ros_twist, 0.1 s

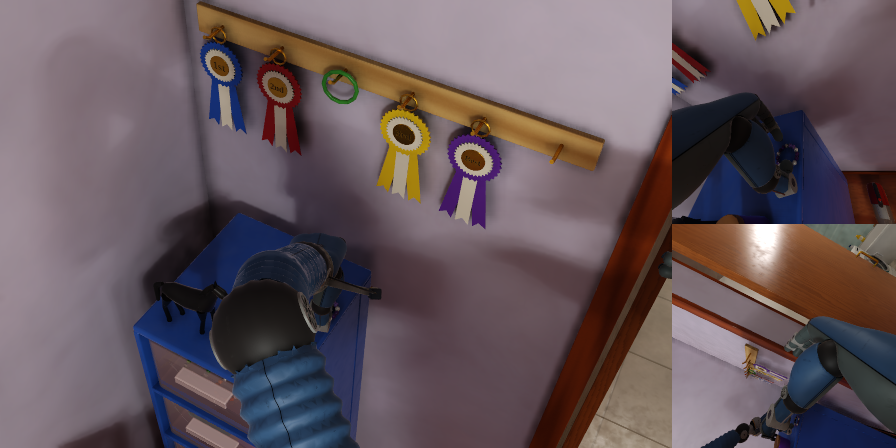R 506 -330 1323, 44 89 14, 89 -45 -1, 154, tips 26 -17 196, 37 167 199, 7 168 200, -22 168 194. L 850 157 1040, 2 -1 -100, -94 35 -2, 29, tips 29 -37 178, 30 -113 180, 11 -70 119, -18 -65 107. Camera -62 429 2253, 66 -21 -72, -27 -96 3

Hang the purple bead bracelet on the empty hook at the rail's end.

right_twist: {linear: {x: 0.000, y: 0.000, z: 0.000}, angular: {x: 0.00, y: 0.00, z: 0.00}}
right_gripper: {position: 0.154}
right_thumb: {thumb_x: 0.000, thumb_y: 0.000, thumb_z: 0.000}
right_index: {index_x: 0.000, index_y: 0.000, index_z: 0.000}
right_middle: {middle_x: 0.000, middle_y: 0.000, middle_z: 0.000}
right_ring: {ring_x: 0.000, ring_y: 0.000, ring_z: 0.000}
left_twist: {linear: {x: -0.001, y: 0.000, z: -0.020}, angular: {x: 0.00, y: 0.00, z: 0.00}}
left_gripper: {position: 0.029}
left_thumb: {thumb_x: 0.000, thumb_y: 0.000, thumb_z: 0.000}
left_index: {index_x: 0.000, index_y: 0.000, index_z: 0.000}
left_middle: {middle_x: 0.000, middle_y: 0.000, middle_z: 0.000}
left_ring: {ring_x: 0.000, ring_y: 0.000, ring_z: 0.000}
